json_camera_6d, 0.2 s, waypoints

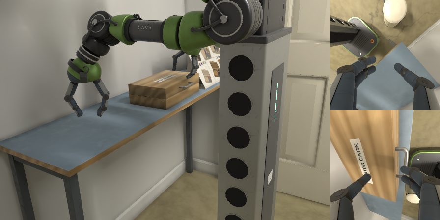R 79 -183 1433, -34 87 36, 80 47 -38, 66, tips 0 -41 146, 12 42 146, -12 43 146. L -215 1 872, 4 94 34, -99 8 -10, 40, tips 0 29 146, 12 -28 147, -12 -27 147. Base. Camera 443, -4 -94 -33
{"right": {"position": [0.079, -0.183, 1.433], "rotation": [0.499, -0.155, 0.852, 0.797, 0.469, -0.381], "gripper": 0.066, "thumb": [0.000, -0.041, 0.146], "index": [0.012, 0.042, 0.146], "middle": [-0.012, 0.043, 0.146]}, "left": {"position": [-0.215, 0.001, 0.872], "rotation": [0.120, 0.330, -0.937, -0.992, 0.079, -0.099], "gripper": 0.040, "thumb": [0.000, 0.029, 0.146], "index": [0.012, -0.028, 0.147], "middle": [-0.012, -0.027, 0.147]}, "base": [0.000, 0.000, 0.000]}

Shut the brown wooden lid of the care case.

{"right": {"position": [0.098, -0.199, 1.416], "rotation": [0.475, -0.150, 0.867, 0.763, 0.561, -0.321], "gripper": 0.067, "thumb": [0.000, -0.041, 0.145], "index": [0.012, 0.042, 0.147], "middle": [-0.012, 0.041, 0.146]}, "left": {"position": [-0.216, 0.002, 0.872], "rotation": [0.119, 0.330, -0.936, -0.992, 0.079, -0.099], "gripper": 0.039, "thumb": [0.000, 0.029, 0.146], "index": [0.012, -0.028, 0.147], "middle": [-0.012, -0.027, 0.147]}, "base": [0.000, 0.000, 0.000]}
